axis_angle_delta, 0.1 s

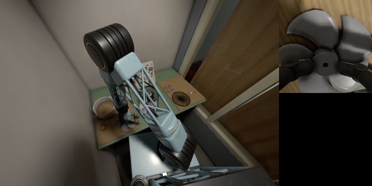R 382 259 821, 0 -3 -100, -7 -100 3, 36, tips 0 -31 158, 30 118 163, 0 29 160, -30 115 165. Base. Camera 15 192 1700, 61 -10 -78, -16 -99 0

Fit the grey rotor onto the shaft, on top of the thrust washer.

position: 0.2 -0.2 2.9; gripper: 2.1; thumb: 0.0 0.4 -0.2; index: 0.0 -0.1 0.0; middle: 0.0 -0.5 -0.2; ring: 0.0 0.0 0.0
base: 0.0 0.0 0.0
